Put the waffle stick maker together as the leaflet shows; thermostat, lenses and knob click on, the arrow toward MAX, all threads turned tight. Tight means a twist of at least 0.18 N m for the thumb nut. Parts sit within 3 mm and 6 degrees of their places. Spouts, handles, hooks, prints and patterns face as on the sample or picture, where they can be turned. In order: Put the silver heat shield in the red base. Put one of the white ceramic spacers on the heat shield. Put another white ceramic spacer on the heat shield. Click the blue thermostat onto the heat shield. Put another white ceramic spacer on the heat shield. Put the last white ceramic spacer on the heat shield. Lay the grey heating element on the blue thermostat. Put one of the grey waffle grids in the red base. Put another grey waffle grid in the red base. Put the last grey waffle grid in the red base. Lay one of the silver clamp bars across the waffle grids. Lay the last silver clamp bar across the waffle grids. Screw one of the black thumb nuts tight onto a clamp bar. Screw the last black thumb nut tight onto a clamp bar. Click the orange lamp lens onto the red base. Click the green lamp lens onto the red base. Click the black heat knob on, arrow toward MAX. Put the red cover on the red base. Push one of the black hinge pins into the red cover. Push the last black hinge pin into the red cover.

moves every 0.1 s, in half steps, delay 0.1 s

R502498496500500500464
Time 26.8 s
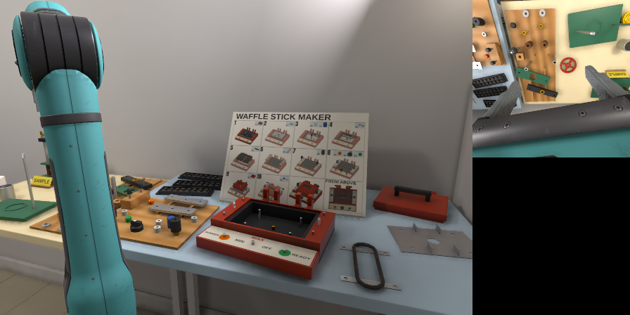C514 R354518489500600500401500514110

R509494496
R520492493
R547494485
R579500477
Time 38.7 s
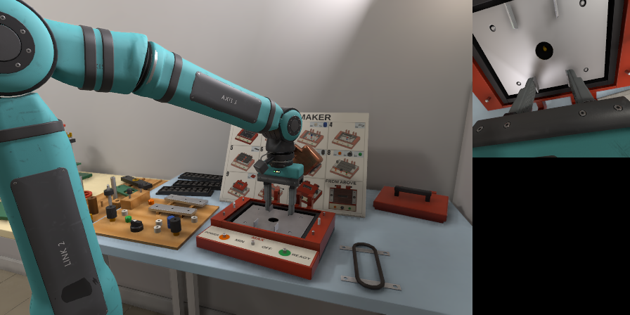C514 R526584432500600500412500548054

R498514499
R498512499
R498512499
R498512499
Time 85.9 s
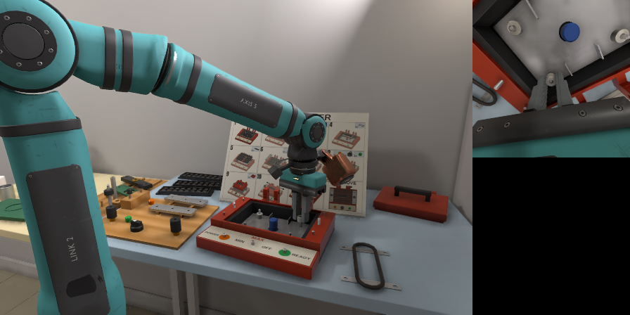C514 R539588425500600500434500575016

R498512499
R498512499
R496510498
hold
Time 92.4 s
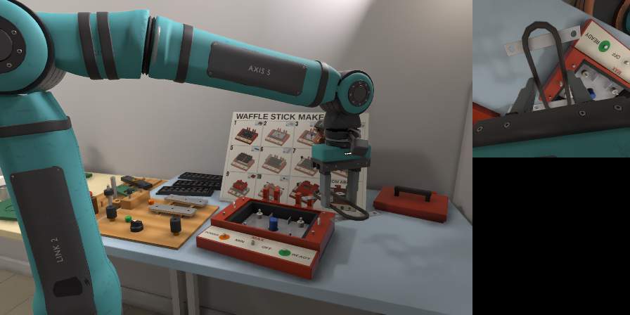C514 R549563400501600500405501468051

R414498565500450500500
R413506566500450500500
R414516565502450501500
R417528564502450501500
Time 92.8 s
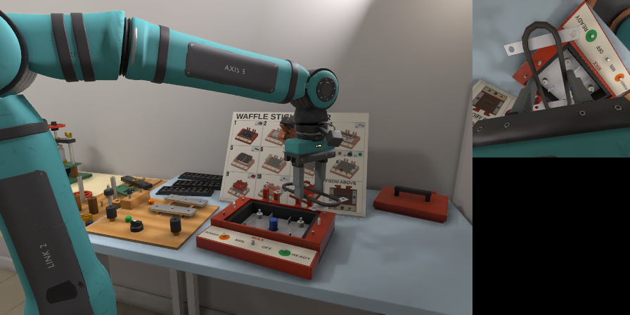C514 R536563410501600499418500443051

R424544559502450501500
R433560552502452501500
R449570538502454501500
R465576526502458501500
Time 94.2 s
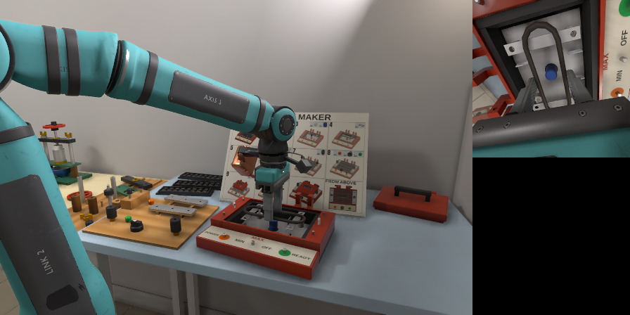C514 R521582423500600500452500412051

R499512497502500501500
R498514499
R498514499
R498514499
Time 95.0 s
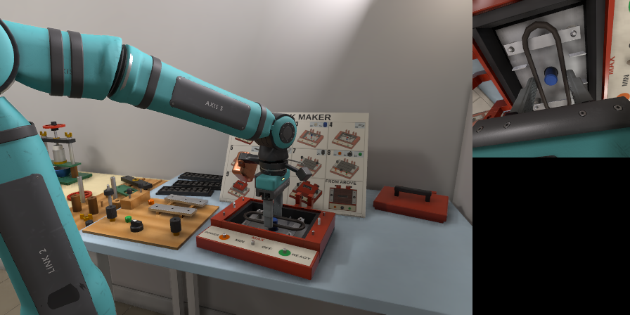C514 R521587422500600500452500412051

hold
hold
hold
R498498499500500500510
R498498499500500500508
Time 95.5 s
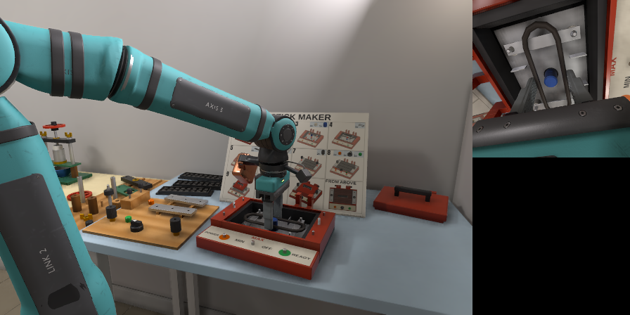C514 R521587422500600500452500412051

hold
hold
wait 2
R500486500
R496472500
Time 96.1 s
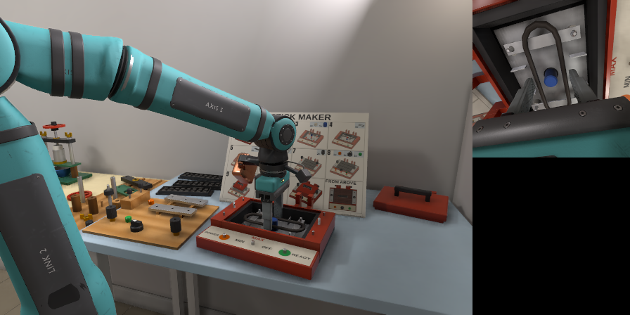C514 R521587422500600500452500412059

R478452511500496500500
R454442525500494500500
R425446545500490500500
R400456561500488500500
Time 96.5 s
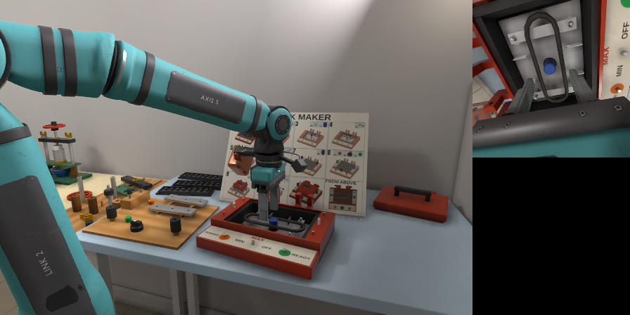C514 R515579426500600500454500411059

R385472572500488500500
R380482578502488501503
R379490582502488501500
R383496588502486501500
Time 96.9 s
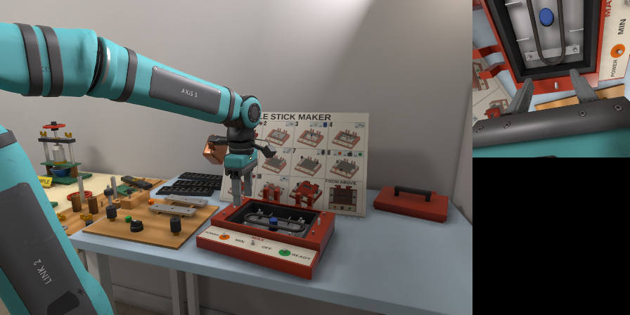C514 R497576438501600500460500408062

R386498595501486503500
R390500600501486503500
R395500604501486503500
R399500609502488501500
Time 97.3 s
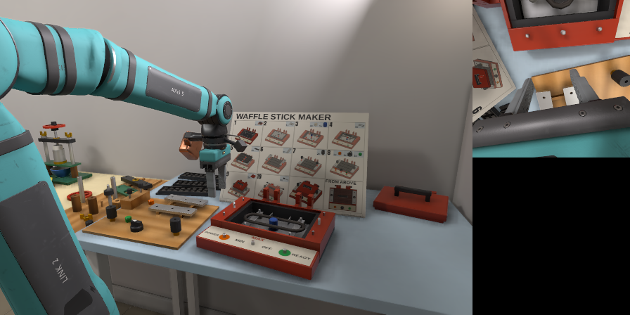C514 R480576453501600499467499406062

R405498614502488501500
R411500620502488501500
R418502624501486503500
R422506626501486503500
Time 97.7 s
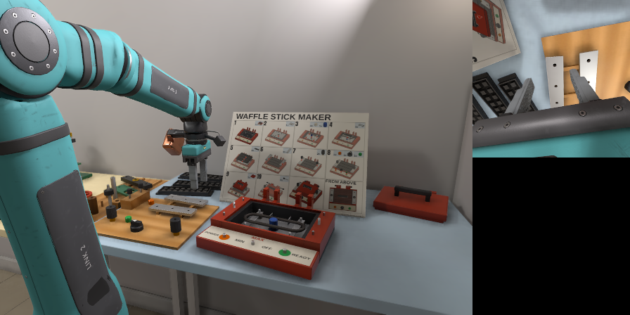C514 R467576469501600499473500404062

R427512629501486503500
R432524627502488501500
R442542614502488501500
R452558595502490501500
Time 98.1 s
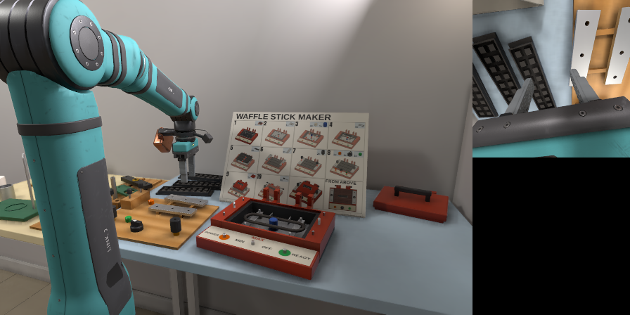C514 R454579492501600499481499402062

R468560562502492501500
R483552534502494501500
R493532512
hold
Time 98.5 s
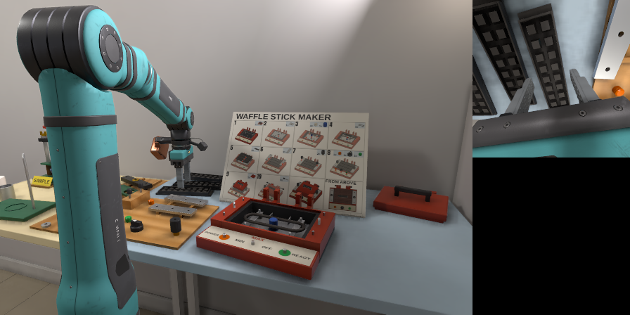C514 R450588500500600500484500401062

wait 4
R501498498
hold
R504498497
hold
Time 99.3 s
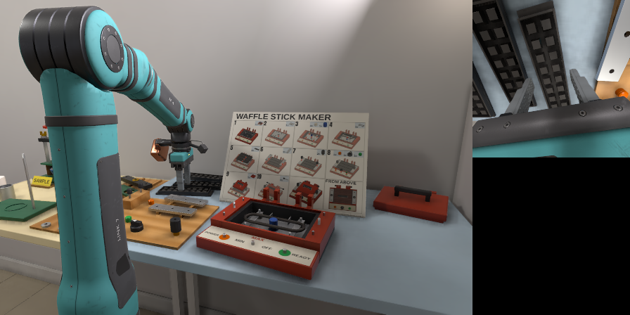C514 R450588500500600500485500401062

hold
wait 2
R498504499
R498510499
R496516498
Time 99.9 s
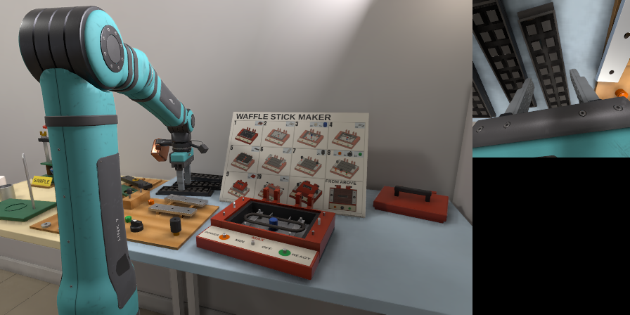C514 R451589500500600500485500401062

R499516497
R499512497
hold
hold
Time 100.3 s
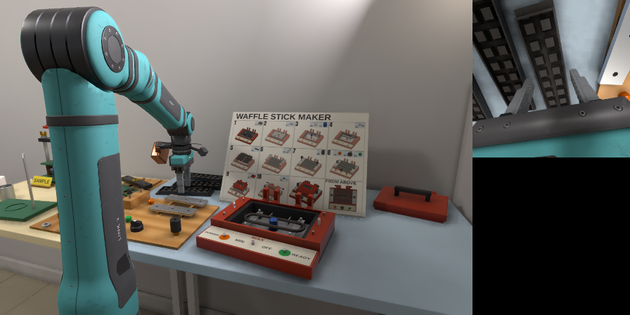C514 R450591500500600500485500401062

hold
R501498498500500500463
hold
hold
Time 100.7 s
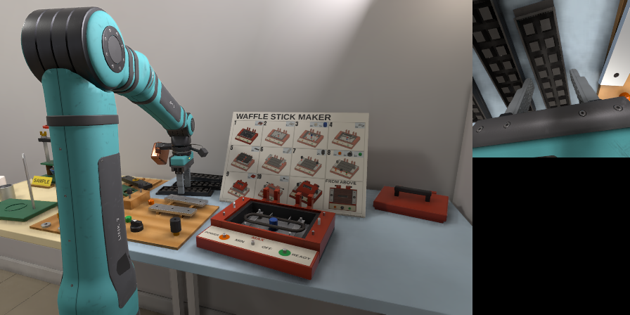C514 R450592500500600500485500401050

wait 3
R499484497
R500468496500502500500
R503434490500504500500
R511404481500508500500
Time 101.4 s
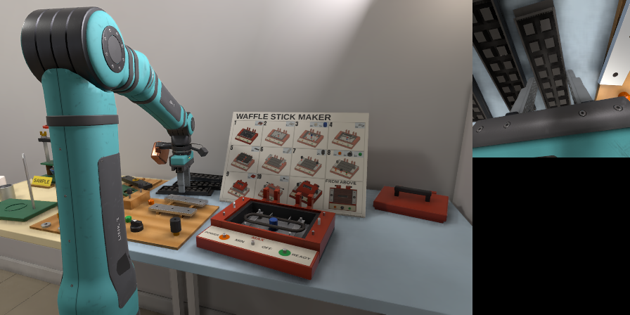C514 R451589500500600500484500401050

R525384459500510500500
R540384435500512500500
R555402412500512500500
R570426394500512500500
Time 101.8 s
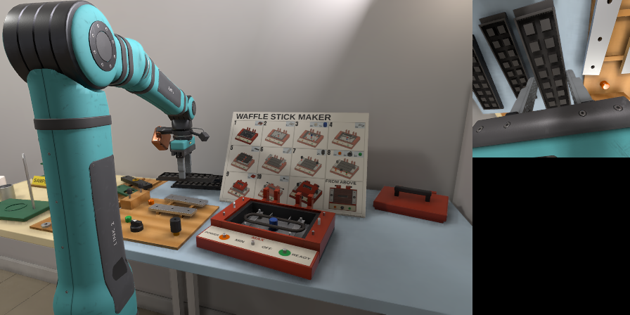C514 R454575495500600500480500402050

R580452384500512500500
R587472379500512500500
R593486380500512500500
R599494383498512499500
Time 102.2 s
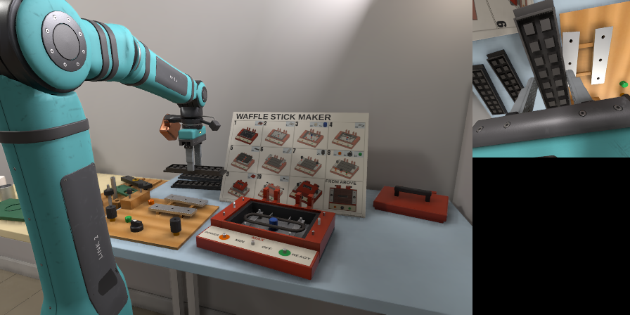C514 R467565476499600501472500404050

R605496389499512497500
R611498394499512497500
R617498400499512497500
R623498405498514499500
